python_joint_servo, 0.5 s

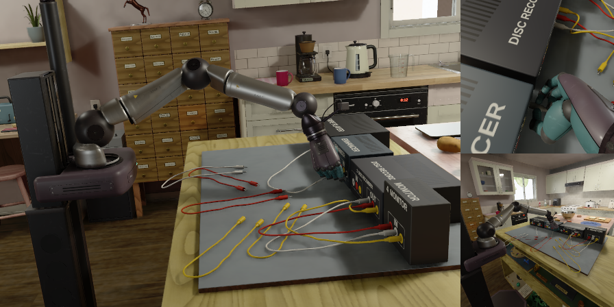R joints -14 68 -49 54 36 50 86, 777 -107 42, 43 31 -85, -6 -93 -37, 1, tips 16 35 106, 19 57 109, 6 45 62, -10 43 56, -22 42 51. Torso joints 707. Base. Camera 419 -1499 547, 3 96 -28, 100 -5 -8
arm.servo_j([-0.253, 1.192, -0.860, 0.950, 0.628, 0.868, 1.503])
arm.gripper.move(0.001)
arm.move_thumb(0.016, 0.035, 0.106)
arm.move_index(0.019, 0.057, 0.109)
arm.move_middle(0.006, 0.045, 0.062)
arm.move_ring(-0.010, 0.043, 0.056)
arm.move_little(-0.022, 0.042, 0.051)
torso.move(0.707)
base.move(0.000, 0.000, 0.000)

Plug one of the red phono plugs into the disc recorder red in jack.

arm.servo_j([-0.254, 1.190, -0.859, 0.954, 0.628, 0.867, 1.502])
arm.gripper.move(0.008)
arm.move_thumb(0.016, 0.030, 0.106)
arm.move_index(0.018, 0.063, 0.108)
arm.move_middle(0.006, 0.044, 0.068)
arm.move_ring(-0.010, 0.042, 0.060)
arm.move_little(-0.021, 0.039, 0.054)
